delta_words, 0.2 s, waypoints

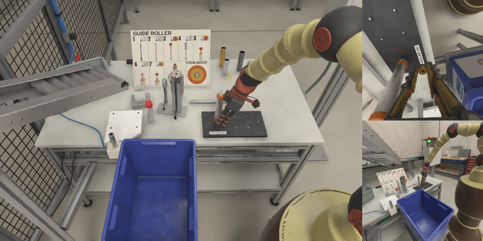R 163 862 751, -30 95 6, -22 -1 -98, 24. Base. Camera 976, -1 75 66, 100 1 0

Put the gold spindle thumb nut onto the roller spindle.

R left 19 up 67 near 14 ccw 45 tipleft 1 close 23 B500500500
